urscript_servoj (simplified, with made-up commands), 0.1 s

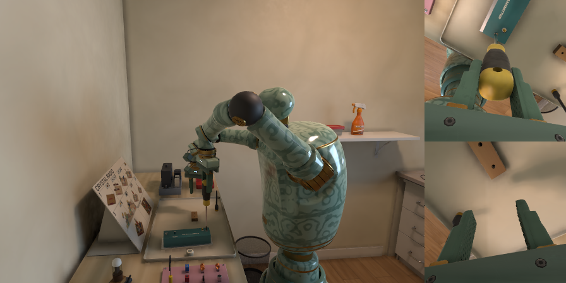R joints 101 49 -94 121 121 -104 34, 429 -194 114, 0 0 -100, 94 -33 0, 48. L joints 145 17 -120 113 148 -76 116, 402 53 230, 0 1 -100, 31 -95 -1, 32. Torso joints 267. Base. Camera 473 1008 605, -9 -98 -20, -100 9 0
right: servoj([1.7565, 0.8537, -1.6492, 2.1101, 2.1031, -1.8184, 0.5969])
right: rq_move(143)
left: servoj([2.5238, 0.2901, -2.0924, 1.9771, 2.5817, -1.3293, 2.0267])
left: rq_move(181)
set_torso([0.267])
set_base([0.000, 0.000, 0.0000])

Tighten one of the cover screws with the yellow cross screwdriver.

right: servoj([1.7557, 0.8535, -1.6493, 2.1095, 2.1026, -1.8180, 0.5964])
left: servoj([2.5270, 0.2870, -2.0944, 1.9740, 2.5871, -1.3289, 2.0367])
left: rq_move(198)
